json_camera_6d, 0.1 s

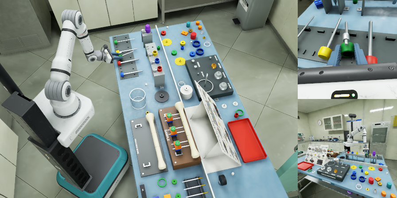R -212 -314 1965, 81 -8 58, 45 72 -52, 30. Base. Camera 1466, -5 -56 -82
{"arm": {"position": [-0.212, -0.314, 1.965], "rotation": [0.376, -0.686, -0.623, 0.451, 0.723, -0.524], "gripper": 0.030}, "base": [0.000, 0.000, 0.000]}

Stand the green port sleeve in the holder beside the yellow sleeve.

{"arm": {"position": [-0.214, -0.329, 1.938], "rotation": [0.406, -0.620, -0.671, 0.390, 0.782, -0.486], "gripper": 0.000}, "base": [0.000, 0.000, 0.000]}
